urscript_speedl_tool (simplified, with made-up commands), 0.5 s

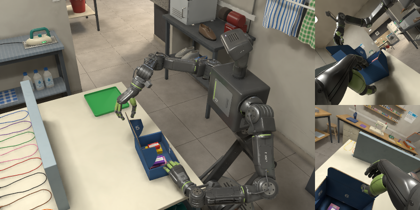R -145 870 1082, 4 97 -26, -93 -5 -35, 30, tips 15 24 124, 21 69 125, 4 70 125, -12 70 121, -27 72 110. L 76 1124 956, -34 71 61, 34 70 -63, 66, tips 15 -6 124, 21 -87 125, 4 -88 125, -13 -88 121, -27 -87 109. Base. Camera 1180, 0 60 80, 100 0 0

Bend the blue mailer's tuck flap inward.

right: speedl(in_tool([-0.014, -0.028, 0.060, -0.05, 0.00, -0.01]), a=5)
right: rq_move(209)
right: set_thumb([-0.001, 0.015, 0.000])
right: set_index([0.000, -0.014, 0.001])
right: set_middle([0.000, -0.014, -0.001])
right: set_ring([0.000, -0.014, 0.000])
right: set_little([0.000, -0.014, 0.000])
left: speedl(in_tool([0.000, 0.001, 0.000, 0.00, 0.00, 0.00]), a=5)
left: rq_move(118)
left: set_thumb([0.000, 0.000, 0.000])
left: set_index([0.000, 0.000, 0.000])
left: set_middle([0.000, 0.000, 0.000])
left: set_ring([0.000, 0.000, 0.000])
left: set_little([0.000, 0.000, 0.000])
set_base([0.000, 0.000, 0.000])
